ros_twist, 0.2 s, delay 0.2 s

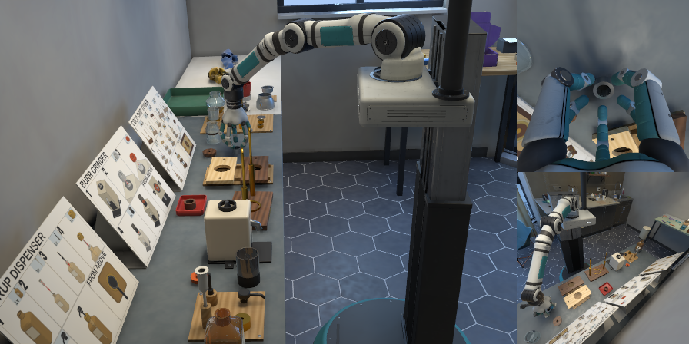R 625 -419 43, 0 0 -100, -31 95 0, 51, tips 0 -34 147, 32 -10 146, 19 27 146, -20 27 146, -31 -10 146. Base. Camera 213 1560 864, 15 -89 -43, -99 -14 -4

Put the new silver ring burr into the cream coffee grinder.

twist: {linear: {x: -0.002, y: 0.002, z: -0.029}, angular: {x: 0.00, y: 0.00, z: 0.00}}
gripper: {position: 0.050}
thumb: {thumb_x: 0.000, thumb_y: -0.012, thumb_z: 0.008}
index: {index_x: 0.017, index_y: -0.006, index_z: 0.010}
middle: {middle_x: 0.016, middle_y: 0.021, middle_z: 0.009}
ring: {ring_x: -0.012, ring_y: 0.016, ring_z: 0.009}
little: {little_x: -0.018, little_y: -0.004, little_z: 0.011}
cmd_vel: {linear: {x: 0.000, y: 0.000}, angular: {z: 0.00}}
